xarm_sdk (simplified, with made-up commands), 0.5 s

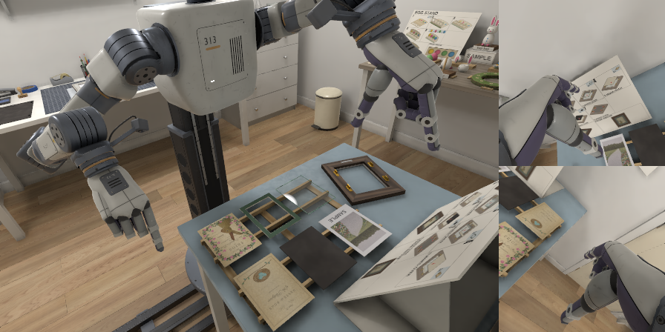R 316 -397 168, 0 0 -100, 100 0 0, 72, tips 15 -12 123, 15 106 124, 6 44 74, -10 40 66, -21 39 60. L 620 -76 354, 0 0 -100, -100 0 0, 72, tips 15 12 123, 15 -106 124, 6 -44 75, -10 -40 66, -21 -39 60. Base. Camera 758 -491 571, -62 54 -57, 69 72 -7
right.set_servo_cartesian([316.3, -396.6, 168.4, 180.0, -0.1, 90.1])
right.set_gripper_position(637)
right.move_thumb(15.1, -12.3, 123.0)
right.move_index(15.4, 105.5, 123.8)
right.move_middle(6.0, 43.8, 74.4)
right.move_ring(-9.8, 40.4, 66.2)
right.move_little(-21.2, 39.0, 59.7)
left.set_servo_cartesian([620.3, -76.1, 354.2, 179.9, 0.0, -90.0])
left.set_gripper_position(637)
left.move_thumb(15.1, 12.3, 123.0)
left.move_index(15.3, -105.5, 123.8)
left.move_middle(6.0, -43.9, 74.7)
left.move_ring(-9.7, -40.3, 66.3)
left.move_little(-21.5, -39.2, 59.9)
base.move(0.0, 0.0, 0.0)

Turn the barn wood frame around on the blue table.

right.set_servo_cartesian([316.3, -397.6, 168.1, 180.0, -0.1, 90.1])
right.set_gripper_position(635)
right.move_thumb(14.9, -12.0, 123.1)
right.move_index(15.6, 105.6, 124.2)
right.move_middle(6.0, 43.7, 74.3)
right.move_ring(-9.8, 40.5, 66.1)
right.move_little(-20.7, 39.0, 59.2)
left.set_servo_cartesian([620.3, -77.0, 354.3, 180.0, 0.0, -90.0])
left.set_gripper_position(635)
left.move_thumb(15.0, 12.0, 123.1)
left.move_index(15.6, -105.7, 124.2)
left.move_middle(5.9, -43.3, 75.2)
left.move_ring(-9.8, -40.6, 66.4)
left.move_little(-21.3, -39.6, 60.8)
base.move(7.3, 48.7, -6.1)
